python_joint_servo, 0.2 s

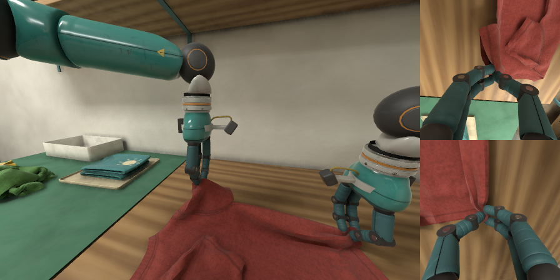R joints 93 54 -100 97 83 -57 56, 507 -174 43, 17 3 -99, 97 16 17, 0, tips 0 -17 143, 12 -3 144, -12 -4 144. L joints 89 53 -78 98 -89 83 -111, 470 142 125, 0 0 -100, -100 -8 0, 0, tips 0 12 144, 12 1 146, -12 1 145. Torso joints 480. Base. Head 18 14. Camera 197 28 286, 92 29 -25, 30 -95 0
right.servo_j([1.619, 0.943, -1.737, 1.688, 1.453, -0.993, 0.975])
right.gripper.move(0.000)
right.move_thumb(0.000, -0.017, 0.143)
right.move_index(0.012, -0.003, 0.144)
right.move_middle(-0.012, -0.004, 0.144)
left.servo_j([1.548, 0.920, -1.353, 1.713, -1.557, 1.443, -1.944])
left.gripper.move(0.000)
left.move_thumb(0.000, 0.012, 0.144)
left.move_index(0.012, 0.001, 0.146)
left.move_middle(-0.012, 0.001, 0.145)
torso.move(0.480)
base.move(0.000, 0.000, 0.000)
head.move(0.305, 0.247)

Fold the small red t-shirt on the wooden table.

right.servo_j([1.616, 0.951, -1.739, 1.705, 1.435, -0.985, 0.991])
right.move_thumb(0.000, 0.004, 0.133)
right.move_index(0.012, -0.019, 0.135)
right.move_middle(-0.012, -0.020, 0.134)
left.servo_j([1.542, 0.924, -1.355, 1.731, -1.563, 1.438, -1.914])
left.move_thumb(0.000, -0.010, 0.132)
left.move_index(0.012, 0.021, 0.134)
left.move_middle(-0.012, 0.017, 0.135)
